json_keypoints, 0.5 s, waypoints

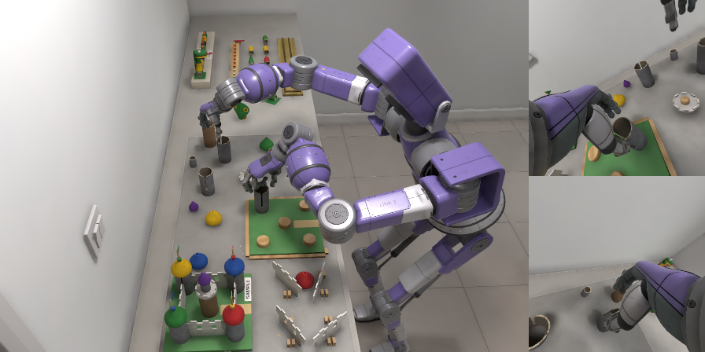R 625 -369 1022, 0 0 -100, 47 -89 0, 56, tips 15 11 124, 24 82 125, 6 83 125, -10 40 67. L 510 -124 966, 1 -1 -100, -100 0 -1, 55, tips 15 -12 124, 24 -81 125, 6 -82 126, -10 -40 66. Base. Camera 715 859 1976, -15 -70 -69, -97 23 -2
{"right": {"points": [624.4, -369.5, 1142.4, 607.0, -335.5, 1022.4, 642.5, -403.0, 1022.4], "thumb": [15.1, 11.3, 124.5], "index": [23.8, 82.4, 125.3], "middle": [6.5, 82.8, 125.4], "ring": [-10.1, 40.3, 66.6]}, "left": {"points": [509.3, -122.4, 1086.4, 472.6, -123.7, 966.2, 547.5, -123.6, 966.7], "thumb": [15.0, -11.5, 124.4], "index": [24.1, -81.2, 125.3], "middle": [6.3, -81.7, 125.5], "ring": [-10.0, -40.1, 65.7]}, "base": [0.0, 0.0, 0.000]}

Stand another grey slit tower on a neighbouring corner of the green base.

{"right": {"points": [662.3, -276.0, 1107.1, 644.9, -242.0, 987.1, 680.4, -309.7, 987.1], "thumb": [15.2, 11.0, 124.5], "index": [23.8, 82.6, 125.3], "middle": [6.5, 82.9, 125.4], "ring": [-10.1, 40.2, 66.7]}, "left": {"points": [514.6, -29.6, 1106.2, 496.3, -32.4, 986.2, 533.6, -29.1, 986.2], "thumb": [15.1, -32.2, 124.5], "index": [24.1, -64.6, 125.4], "middle": [6.3, -64.0, 125.6], "ring": [-10.1, -40.2, 65.0]}, "base": [-0.2, 0.2, 0.000]}
